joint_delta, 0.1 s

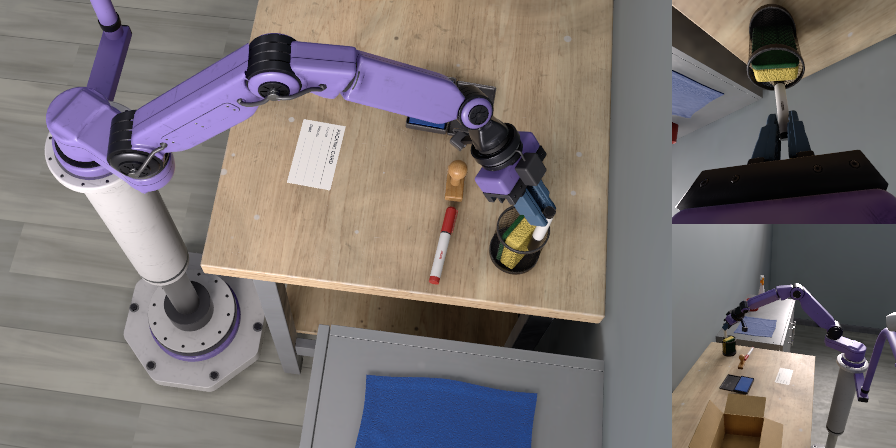R joints 27 -35 43 74 -39 35 59, 709 -61 1052, 58 -29 -77, 42 91 -2, 16. Camera 526 -627 2242, -8 39 -92, 99 14 -3

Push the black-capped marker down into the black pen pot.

R501496527512461472549484
